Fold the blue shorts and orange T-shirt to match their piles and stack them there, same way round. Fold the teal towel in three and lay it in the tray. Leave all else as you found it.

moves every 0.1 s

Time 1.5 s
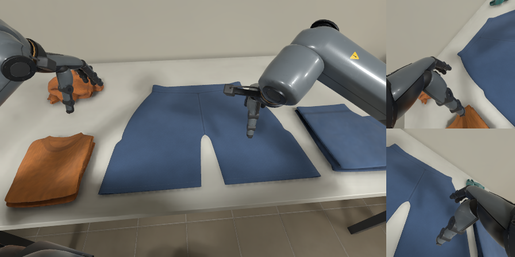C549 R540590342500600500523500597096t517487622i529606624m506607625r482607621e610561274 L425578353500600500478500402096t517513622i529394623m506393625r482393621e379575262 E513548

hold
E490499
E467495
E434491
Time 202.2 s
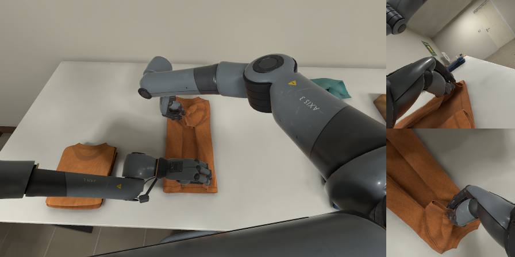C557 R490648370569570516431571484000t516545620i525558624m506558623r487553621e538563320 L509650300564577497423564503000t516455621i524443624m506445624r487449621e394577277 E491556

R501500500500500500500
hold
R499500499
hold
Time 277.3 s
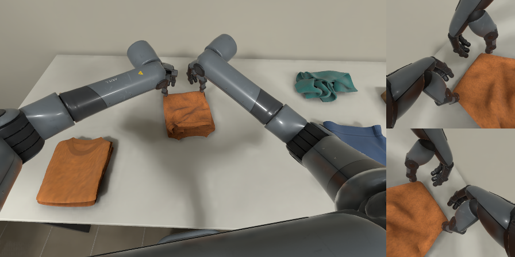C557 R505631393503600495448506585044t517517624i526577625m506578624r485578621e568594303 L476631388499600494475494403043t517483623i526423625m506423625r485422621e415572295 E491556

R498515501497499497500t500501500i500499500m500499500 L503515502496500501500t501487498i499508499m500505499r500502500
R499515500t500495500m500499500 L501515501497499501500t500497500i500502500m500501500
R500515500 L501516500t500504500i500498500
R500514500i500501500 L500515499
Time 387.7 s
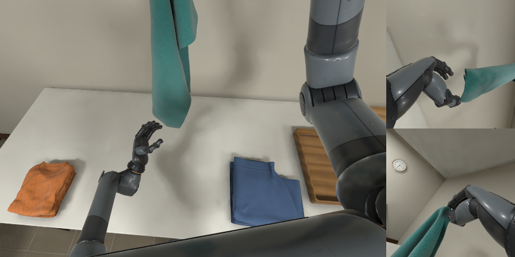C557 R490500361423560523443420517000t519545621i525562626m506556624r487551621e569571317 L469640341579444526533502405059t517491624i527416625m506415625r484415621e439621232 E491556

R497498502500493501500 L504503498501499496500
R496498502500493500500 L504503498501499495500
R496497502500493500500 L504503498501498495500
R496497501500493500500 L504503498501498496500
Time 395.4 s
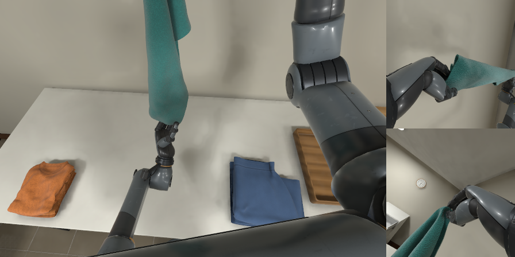C557 R484498363419559499441419499000t519545621i525562626m506555624r487551621e559563321 L486624343556421526542500409014t517467622i525437624m506435624r486439621e451621235 E491556

Lt500498500i500504500m500504500r500502500
Lt500500502i500502501m500504501r500501500
L500499500t500496499i500502499m500501499r500501500
Lt501484495i499508497m500504498r500503500
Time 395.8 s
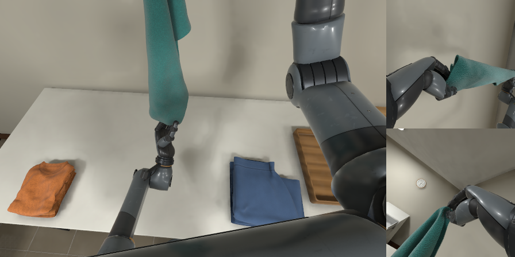C557 R484498363419559499441419499000t519545621i525562626m506555624r487551621e559563321 L486624343556421526542500409008t517465623i525440624m506439624r486440621e451621235 E491556

Lt500498500i500503500m500504500
Lt501495499i500502500m500502500r500504500
Lt502484494i499509497m500504499
L500499500t504472486i499516493m500508496r500503500
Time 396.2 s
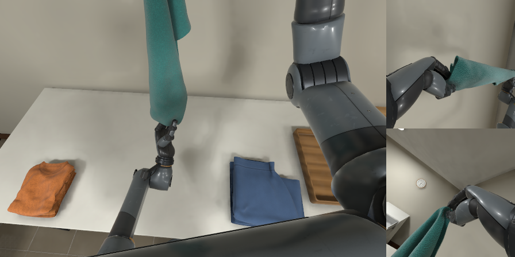C557 R484498363419559499441419499000t519545621i525562626m506555624r487551621e559563321 L486624343556421526542500409000t517459622i524443624m506443623r487444621e451621235 E491556

hold
Lt504474486i499517493m500507497r500502500
hold
Lt505474487r500501500
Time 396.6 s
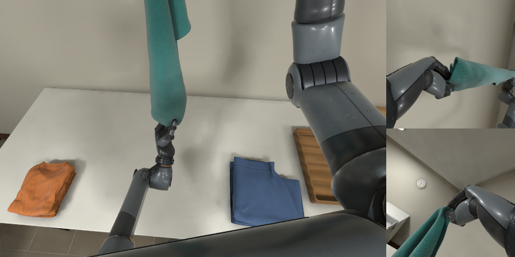C557 R484498363419559499441419499000t519545621i525562626m506555624r487551621e559563321 L486624343556421526542500409000t516458621i524443624m506444623r487446621e451621235 E491556

Li499517493r500501500
Lt505473486m500508497r500501500
Li499518492r500501500
Lr500501500
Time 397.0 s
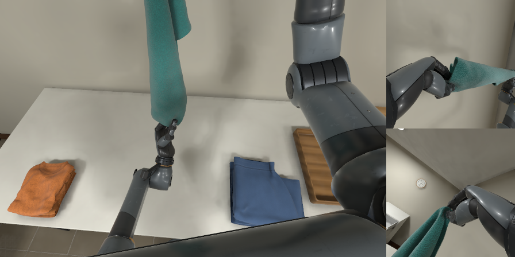C557 R484498363419559499441419499000t519545621i525562626m506555624r487551621e559563321 L486624343556421526542500409000t516457621i524443624m506444623r487447621e451621235 E491556

hold
L501499500
hold
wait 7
R508502500 L499497501501502502500
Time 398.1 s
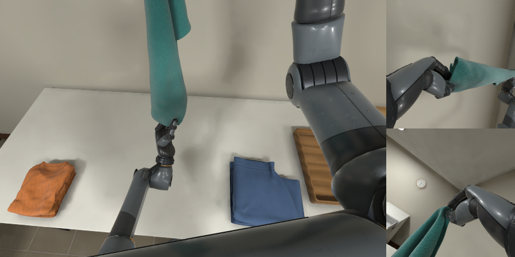C557 R484498363419559499441419499000t519545621i525562626m506555624r487551621e559563321 L486624343556421526542500409000t516457621i524443624m506444623r487448621e451621235 E491556

R516505501500501500500 L499494501501505505500
R519506501500502499500 L499493501501506506500
R520506500500502499500 L499494501501506506500
R519507500500502500500 L499493502501506507500e489500499
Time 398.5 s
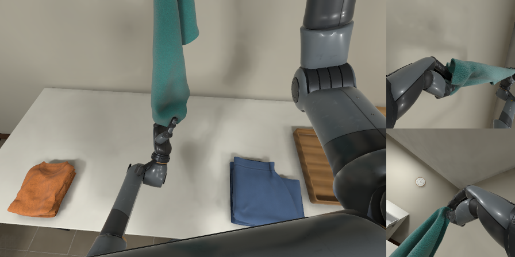C557 R492500363420559501441420501000t519545621i525562626m506555624r487551621e564565320 L486621343564426520535504406000t516457621i524443624m506444623r487448621e446621235 E491556

R519508500500502500500 L499492502500507507500e491500498
R519508500500502499500 L498493501500507506500e490500499
R520508501500502499500 L498493501501506506500e487500501
R520508501500502500500 L498493502501506507500e484499503
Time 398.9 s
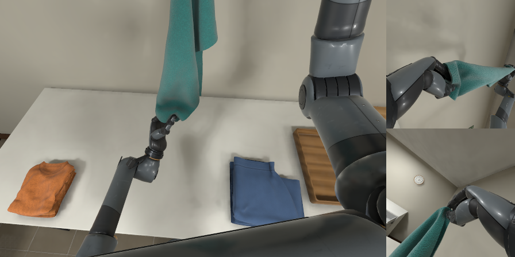C557 R500504363420560503440420502000t519545621i525562626m506555624r487551621e569569318 L485619344571431514526508404000t516457621i524444624m506444623r487448621e441621235 E491556

R519509500500502499500 L499492502501507507500
R519510500500503499500 L499492502501507507500
R519511500 L499492503501507507500
R520511500500502500500 L499492502501507508500
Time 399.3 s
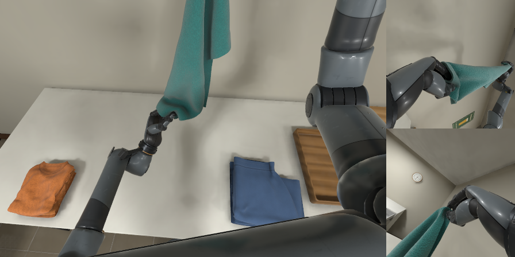C557 R509509364420560507440420505000t519545621i525562626m506555624r487551621e573573315 L485616345580440504513512402000t516457621i524444624m506444623r487448621e433620237 E491556

R520511501500503499500 L499491502501507508500
R520511500500503499500 L498491503501507507500e490497506
R519512500500502499500 L499492503501507507500e495498506
R519513500499502499500 L499492502501507508500e494498506
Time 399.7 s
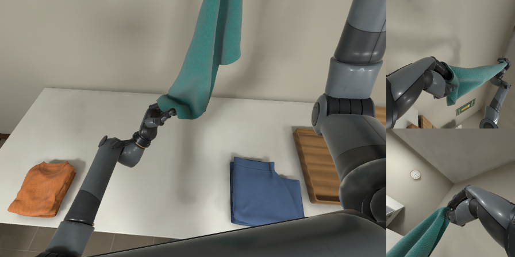C557 R518514364421561510439421507000t519545621i525562626m506555624r487551621e578578311 L485612346586450494501514401000t516457621i524444624m506444623r487448621e428619240 E491556

R520513500500503500500 L499491503501507508500
R519514499500503500500 L499490503501508508500
R519514500500502499500 L499491503501508508500
R519515500500502499500 L498491503502506508500
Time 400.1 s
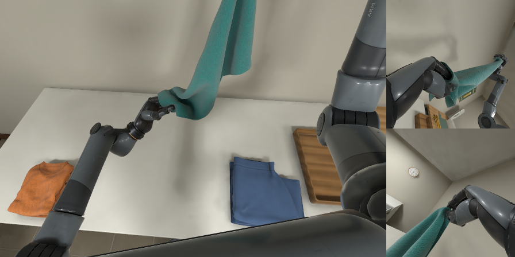C557 R527520364422561513439421510000t519545621i525562626m506555624r487551621e581582307 L484609346591461483488515402000t516457621i524444624m506444623r487448621e421616245 E491556

R520516500500503499500 L499491503502505509500
R521517499499503499500 L500491503501505509500
R522517499499502499500 L500489503502505509500
R523519499500502499500 L499490503502505510500
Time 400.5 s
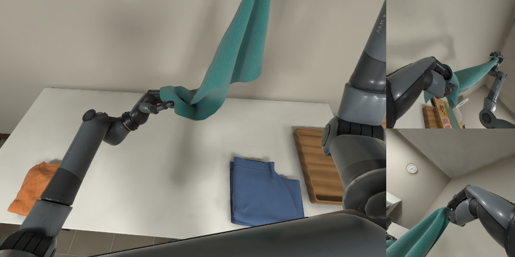C557 R536528364423562516439422513000t519545621i525561626m506555624r487551621e585587302 L484605348593474475478515404000t516457621i524444624m506445623r487448621e414612250 E491556

R523520500500502499500 L499490503502505510500
R522521500500503500500 L499490504502505509500
R522522499500503500500 L499491504501505509500
R522522499500502499500 L500490504501505510500
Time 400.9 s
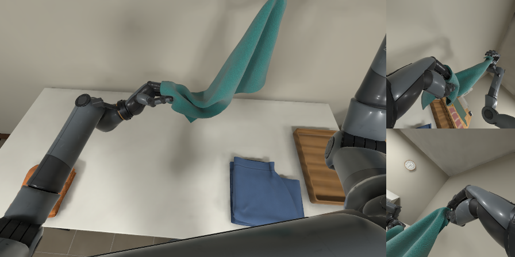C557 R546537364424562520439422515000t519545621i525561626m506555624r487551621e587592295 L483602349594489467469514406000t516457621i524444624m506445623r487448621e408607255 E491556

R521522499499502499500 L500490504502505510500
R520523499499503499500 L499489504502505510500
R518524499500503499500 L499490504502505510500
R515524499500503499500 L499490504502505510500
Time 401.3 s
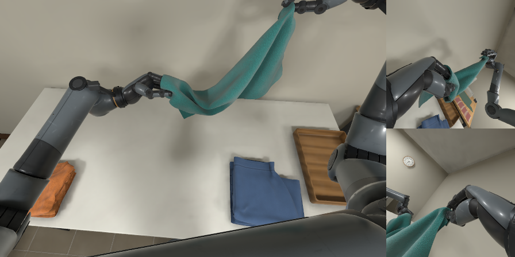C557 R554546364426563522439423518000t519545621i525561626m506555624r487551621e589596289 L483598351592502461461511409000t516457621i524444624m506445623r487448621e403600262 E491556

R512524500500503499500 L499490505502505510500
R509523500500503499500 L499490505502505510500
R507523499499502499500 L499490505502505510500
R503524499499502499500 L499489505502503510500
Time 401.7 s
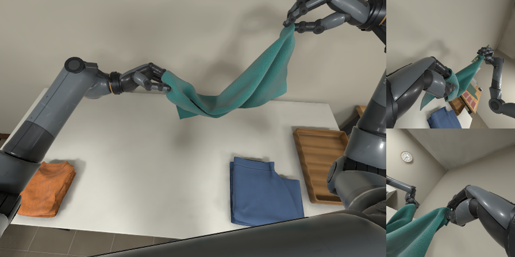C557 R560558364428564525439423521000t519545621i525561626m506555624r487551621e589601284 L482594353586519453451506413000t516457621i524444624m506445623r487448621e400593269 E491556

R500524500500502499500 L498489504503501511500e490481510
R499524499500502499500 L497489504504500511500e489481508
R498524499 L497489504505500511500
R498524499499501499500 L496489505505499512500
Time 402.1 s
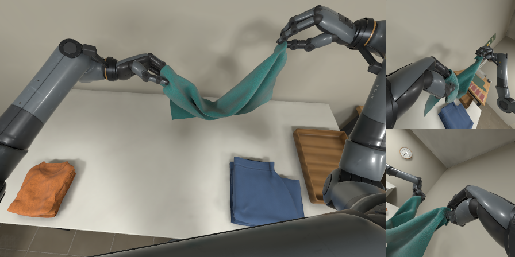C557 R560568364429565527439424523000t519545621i525561626m506555624r487551621e587605278 L481591355582533454450503413000t516457621i524444624m506445623r487448621e396585272 E491556

R498526500499502498500 L496489505505499512500
R498526500 L496489505504499511500
R497526500500501499500 L496489505504499512500
R497525500499502499500 L495490506505500512500
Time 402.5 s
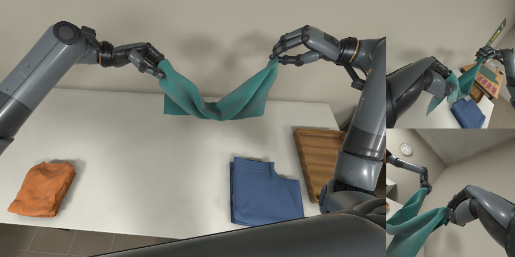C557 R558581364431567528438425525000t519545621i525561626m506555624r487551621e584609273 L479586358574553459451500413000t516457621i524444624m506445623r487448621e393578275 E491556

R497525500 L495490506505500511500
R496524500500501499500 L495490506504499511500
R496524500500502498500 L495489506504499512500
R496523499 L495490505504499512500
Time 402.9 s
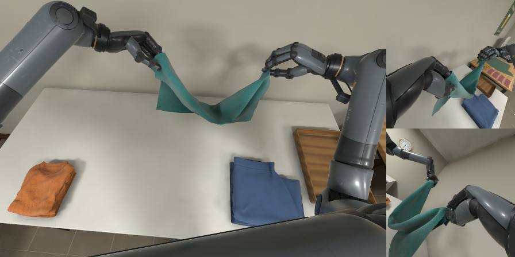C557 R557592364433568529438427527000t519545621i525561626m506555624r487551621e582612269 L476582361564568463452497412000t516457621i524444624m506445623r487448621e392570279 E491556

R496522499499501499500 L495491505505499511500
R496520500499501499500 L496491505505500511500
R496519500500502499500 L497492505504500511500m500508497
R496518500500502498500 L497491505505497510500
